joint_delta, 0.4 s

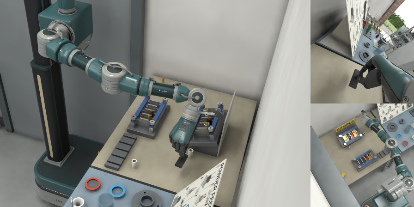R joints 86 18 -88 29 52 -99 109, 708 -321 113, 1 -1 -100, -18 -98 0, 0, tips 15 36 124, 16 57 126, 7 45 63, -10 43 56, -22 42 51. Torso joints 633. Base. Camera 909 -1338 1170, -24 74 -63, 94 34 5

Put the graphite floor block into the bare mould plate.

R545627472831538440534500t502514495i502486495m500500500r500500500l500500500 T497 B500500500
